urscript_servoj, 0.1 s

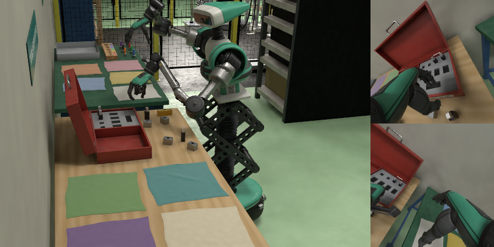R joints 111 29 -62 102 -108 109 -115, 480 -51 375, 0 0 -100, 100 0 0, 96, tips 15 -12 123, 21 106 124, 4 106 125, -13 107 122, -28 104 102. L joints 51 29 -38 120 17 -114 63, 510 146 139, 4 -1 -100, -91 -41 -3, 42, tips 15 -18 124, 24 -75 125, 6 -75 125, -10 -40 66, -21 -39 60. Torso joints 228. Base. Camera 697 2283 951, -19 -89 -41, -98 19 2
servoj([1.9379, 0.4990, -1.0800, 1.7862, -1.8896, 1.9050, -2.0000]) # right
rq_move(0) # right
set_thumb([0.015, -0.012, 0.123]) # right
set_index([0.021, 0.106, 0.124]) # right
set_middle([0.004, 0.106, 0.125]) # right
set_ring([-0.013, 0.107, 0.122]) # right
set_little([-0.028, 0.104, 0.102]) # right
servoj([0.8861, 0.5026, -0.6547, 2.0914, 0.2939, -1.9918, 1.0998]) # left
rq_move(144) # left
set_thumb([0.015, -0.018, 0.124]) # left
set_index([0.024, -0.075, 0.125]) # left
set_middle([0.006, -0.075, 0.125]) # left
set_ring([-0.010, -0.040, 0.066]) # left
set_little([-0.021, -0.039, 0.060]) # left
set_torso([0.228])
set_base([0.000, 0.000, 0.0000])

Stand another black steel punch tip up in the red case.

servoj([1.9365, 0.5006, -1.0802, 1.7881, -1.8901, 1.9042, -2.0000]) # right
servoj([1.0354, 0.6526, -0.8535, 2.1842, 0.5191, -2.0182, 1.3429]) # left
set_thumb([0.015, -0.019, 0.124]) # left
set_ring([-0.010, -0.041, 0.065]) # left
set_base([0.000, 0.000, 0.0001])
